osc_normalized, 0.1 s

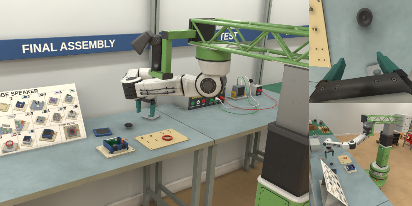R 889 -50 78, -1 0 -100, 97 26 -1, 94. Base. Camera -605 937 732, 78 -55 -31, -57 -82 3

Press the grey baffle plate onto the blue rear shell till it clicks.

[0.092, -0.111, -0.007, -0.002, -0.011, 0.033, -1.00, 0.000, 0.000, 0.000]
